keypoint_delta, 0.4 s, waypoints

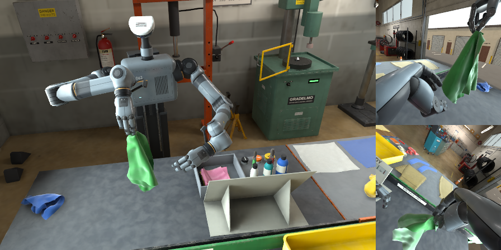R -242 550 920, 1 100 -1, 13 -1 -99, 0, tips 17 45 121, 24 56 125, 6 52 123, -14 42 57. L -70 741 938, -78 61 12, 35 27 90, 34, tips 17 -22 123, 26 -72 124, 6 -72 125, -13 -40 67. Base. Camera 1782, -2 50 87, 100 4 0

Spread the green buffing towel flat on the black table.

R501500501498499499499499499t502518491i499486494m500491495r500500500 L471508494485481509491487495t500500500i500500500m500499500r500500500 B500500500
